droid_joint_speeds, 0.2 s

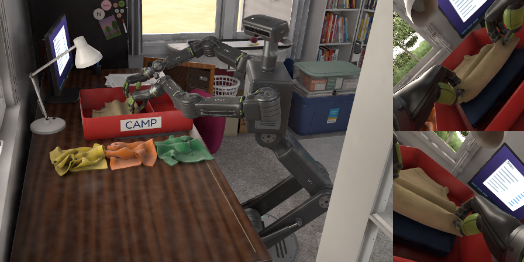R joints 105 47 -133 66 -47 12 159, 683 -359 107, 29 8 -95, 92 25 30, 3, tips 16 41 123, 22 58 125, 4 58 125, -13 53 122, -28 55 109. L joints 78 -16 -85 53 24 -70 76, 620 -176 106, 29 -1 -96, -95 4 -29, 3, tips 18 -41 123, 22 -59 125, 4 -59 125, -13 -56 122, -27 -57 109. Torso joints 344. Base. Camera 303 1681 956, 1 -89 -45, -100 -3 5

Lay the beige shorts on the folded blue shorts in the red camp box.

[0.01, -0.01, -0.05, 0.02, -0.01, 0.01, 0.02, 1.00, 0.000, 0.000, 0.000, 0.000, 0.000, 0.000, 0.000, 0.000, 0.000, 0.000, 0.000, 0.000, 0.000, 0.000, 0.000, -0.03, -0.02, 0.05, -0.01, 0.03, -0.03, -0.04, 1.00, 0.000, 0.000, 0.000, 0.000, 0.000, 0.000, 0.000, 0.000, 0.000, 0.000, 0.000, 0.000, 0.000, 0.000, 0.000, 0.003, 0.000, 0.000, 0.00]
